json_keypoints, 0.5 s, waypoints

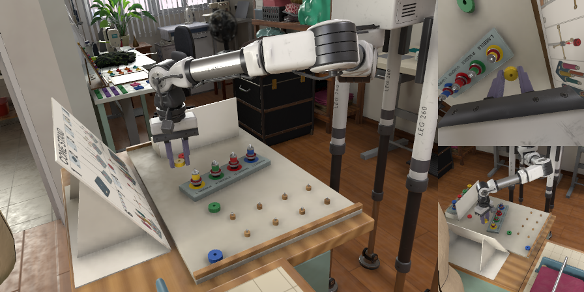R 774 -86 88, 1 -1 -100, 96 -28 1, 28. Base. Camera 1040 666 501, -41 -80 -44, -86 50 -10
{"arm": {"points": [772.4, -84.4, 207.9, 750.8, -78.9, 87.6, 796.8, -92.5, 88.3]}, "base": [0.0, 0.0, 0.000]}

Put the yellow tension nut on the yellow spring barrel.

{"arm": {"points": [751.9, -44.8, 219.8, 743.1, -45.9, 99.7, 763.0, -44.4, 99.9]}, "base": [-0.1, 0.1, 0.000]}
